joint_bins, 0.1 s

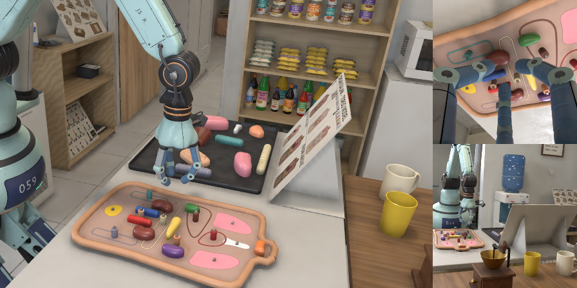R joints -3 23 113 -1 35 56, 424 23 100, -1 0 -100, 61 -79 -1, 31, tips 0 -23 146, 20 12 147, -20 11 146. Torso joints 255. Base. Camera 679 -759 582, -18 88 -43, 97 24 8

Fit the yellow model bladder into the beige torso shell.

128 128 128 128 128 129 54 128 128 128 128 128 128 128 128 128 128 128 141 128
